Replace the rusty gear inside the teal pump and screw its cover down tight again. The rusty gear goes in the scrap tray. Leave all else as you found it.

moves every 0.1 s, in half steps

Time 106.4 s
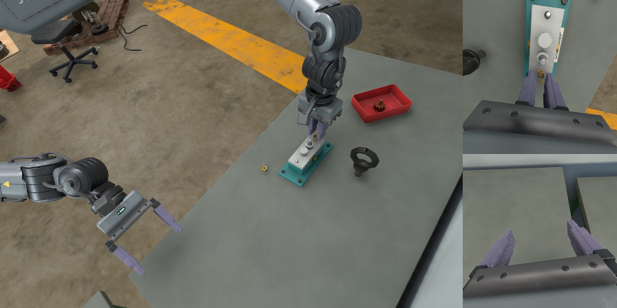C552 R439627287560562448442488419094e319571311 L531644367500600500430500571019e496546424

hold
hold
hold
hold
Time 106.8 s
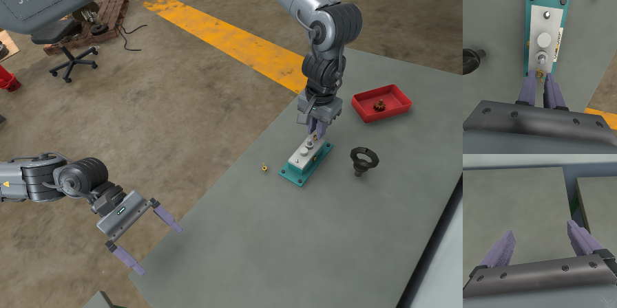C552 R439627287559562448442488419094e319571311 L531644367500600500430500571019e496546424

L500500500500454500500e500498500
L500500500500408500500
L500500500500392500500
L500500500500390500500
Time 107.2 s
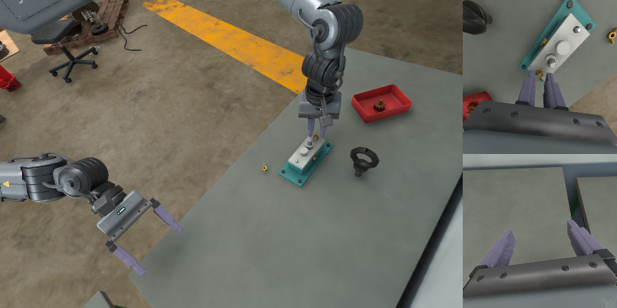C552 R439627287559562448442488419094e319571311 L531644367500600500401500514019e496547425

L500500500500390500500
L500500500500390500500
L500500500500390500500
L500502500500392500500
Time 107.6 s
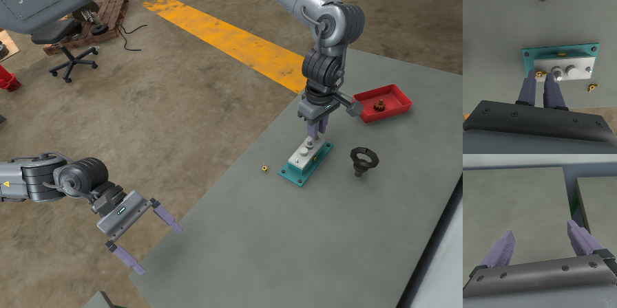C552 R439627287559562448442488419094e319571311 L531644367500600500423500436019e495550425

L500500500500390500500
L500500500500390500500
L500500500500392500500
L500500500500392500500
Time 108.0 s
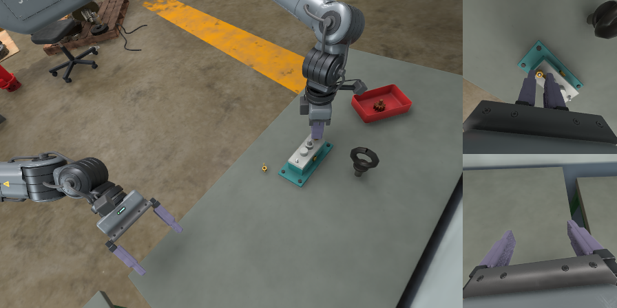C552 R439627287559562448442488419094e319571311 L531644367500600500495500400019e494552426

L500500500500390500500
L500500500500390500500
L500502500500392500500e490520503
L500500500500390500500
